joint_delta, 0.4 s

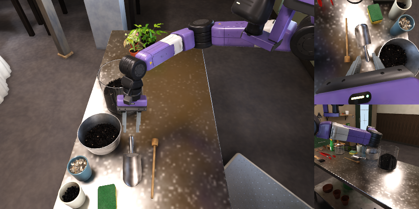R joints -10 75 -86 81 -94 73 -55, 645 526 124, -19 31 -93, 60 79 14, 40. Torso joints 549. Camera 213 772 837, 48 -44 -76, -68 -73 -1

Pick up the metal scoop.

R481466497456476482466496 T503
